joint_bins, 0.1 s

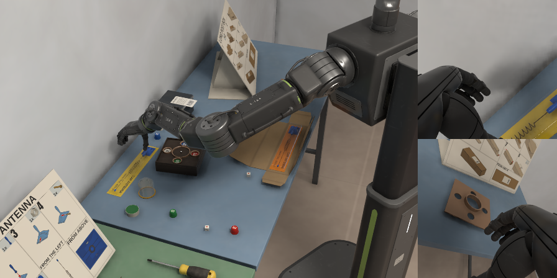R joints 29 84 -70 136 9 -49 79, 379 -280 897, 9 1 -100, 99 8 9, 62, tips 12 2 105, 18 77 106, 3 76 105, -10 77 102, -23 78 91. L joints 28 66 -41 79 36 -42 52, 554 527 883, 12 6 -99, -88 -45 -14, 62, tips 12 -2 104, 18 -77 105, 3 -77 105, -11 -77 102, -23 -78 90. Torso joints 780. Base. Camera -710 1147 1920, 65 -47 -60, -60 -80 -3

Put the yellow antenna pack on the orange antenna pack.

128 128 128 128 128 128 128 198 128 128 128 128 128 128 128 128 128 128 128 128 128 128 128 137 117 119 106 141 131 111 193 128 126 128 128 129 128 128 128 128 128 129 128 128 129 128 128 128 128 128
